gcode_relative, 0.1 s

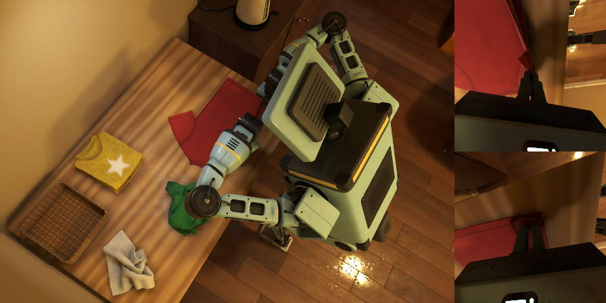R 413 -151 17, 0 0 -100, -100 2 0, 9. L 380 121 106, 1 0 -100, -94 35 -1, 4. Base. Camera 233 669 1412, 13 -36 -92, -82 -56 10

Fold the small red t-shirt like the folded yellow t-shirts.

T1 G91 G1 X0.0 Y0.0 Z0.0 A0.0 B0.0 C0.0 S9.7
T2 G91 G1 X-2.0 Y-0.7 Z1.0 A0.0 B0.7 C0.0 S6.5
